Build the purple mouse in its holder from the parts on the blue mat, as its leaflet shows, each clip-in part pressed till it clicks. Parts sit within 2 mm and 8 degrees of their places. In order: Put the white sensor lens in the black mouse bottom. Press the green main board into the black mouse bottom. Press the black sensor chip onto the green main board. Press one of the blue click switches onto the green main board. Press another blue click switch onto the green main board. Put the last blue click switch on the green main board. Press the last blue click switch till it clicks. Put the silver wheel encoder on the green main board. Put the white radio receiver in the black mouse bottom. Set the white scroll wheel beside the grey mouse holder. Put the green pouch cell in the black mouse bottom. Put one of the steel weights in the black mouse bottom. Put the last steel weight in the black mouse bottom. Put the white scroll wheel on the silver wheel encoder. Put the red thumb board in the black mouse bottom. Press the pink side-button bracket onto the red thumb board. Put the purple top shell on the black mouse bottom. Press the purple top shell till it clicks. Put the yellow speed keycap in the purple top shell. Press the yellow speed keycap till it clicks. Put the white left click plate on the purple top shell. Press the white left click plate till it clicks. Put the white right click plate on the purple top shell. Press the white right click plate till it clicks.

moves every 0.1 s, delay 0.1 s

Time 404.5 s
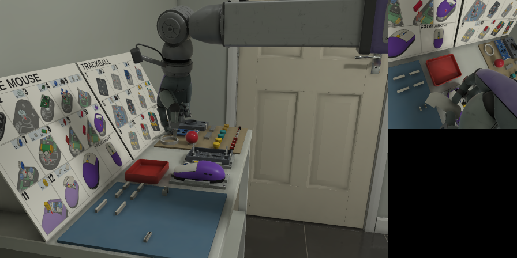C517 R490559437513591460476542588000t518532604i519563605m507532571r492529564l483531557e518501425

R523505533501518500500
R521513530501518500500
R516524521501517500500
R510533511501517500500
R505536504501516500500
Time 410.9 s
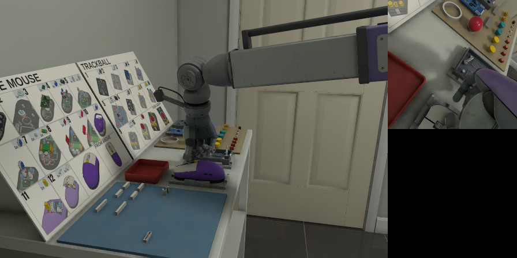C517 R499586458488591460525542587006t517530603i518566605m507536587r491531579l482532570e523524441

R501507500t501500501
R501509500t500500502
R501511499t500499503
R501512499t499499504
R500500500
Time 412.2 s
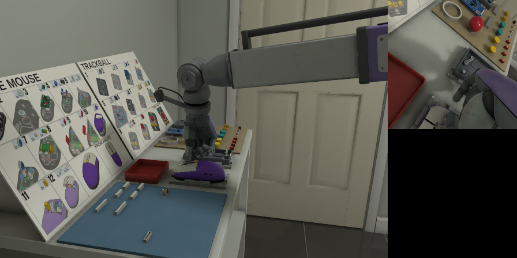C517 R499586458488591459525542587005t518531604i518566605m507536587r491531579l482532570e523524442

R501500498
hold
Rt498496502
Rt498495502
R501495498501499500500t498492502i499502501
R501483498502497500500t497488502i499506501
R501469499503495499500t499488501i499509500
R501458499505492498500i499510499
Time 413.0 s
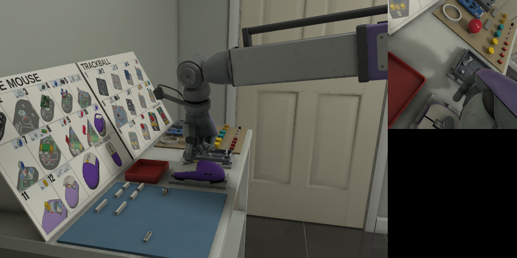C517 R499583458489591460523541588014t516523606i517569606m507536587r491531579l482532570e524522440

R502453502508489498500t500493502i498510504
R505453507509488499500t499493507i498510510
R511460516509488499500t499490512i499511513
R519474528509487500500t500490512i500510511
R524488538509487500500t499491508i500509506
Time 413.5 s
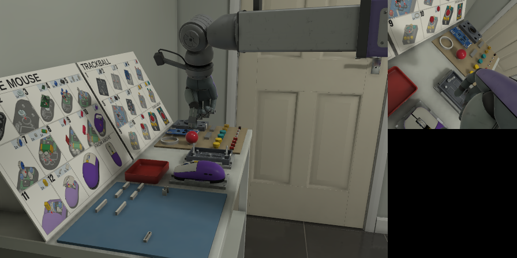C517 R501561461498596472507528596036t515510614i515586615m507536587r491531579l482532570e526504437

R526496542509488500500t501495503
R525499540509489501500t501497501
R522500534507490501500
R518500527506492501500t499499500
R514500520505494501500
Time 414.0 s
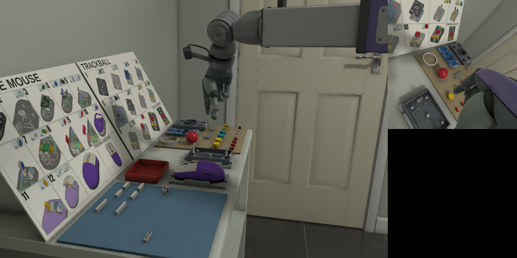C517 R512558480502599485487515598050t516501622i515595621m507536587r491531578l482532570e541503448

R510499513504496501500
R505499506
hold
hold
hold
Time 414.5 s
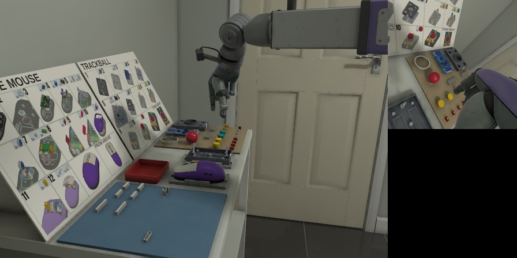C517 R517558488502600492479509597050t515500622i515595621m507536587r491531578l482532570e546504451

hold
hold
hold
hold
hold
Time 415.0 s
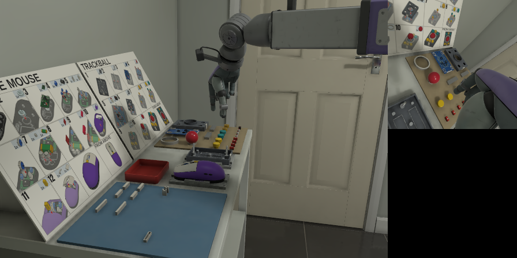C517 R517558488502600492479509597050t515500622i515595621m507536587r491531578l482532570e546504451

hold
hold
hold
hold
hold
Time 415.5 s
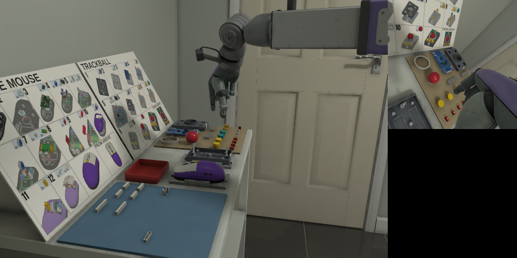C517 R517558488502600492479509597050t515500622i515595621m507536587r491531578l482532570e546504451

done
